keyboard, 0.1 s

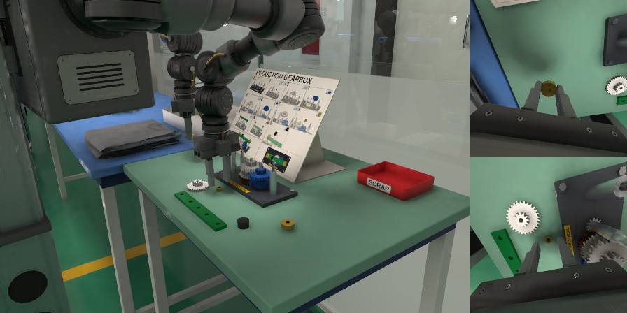R -60 384 913, 0 100 0, 85 0 53, 35. L -161 326 1145, 0 100 0, 14 0 -99, 28. Base. Camera 1220, -2 33 94, 100 5 0

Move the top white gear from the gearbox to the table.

R> d7 r21 w2 z34 L> x28
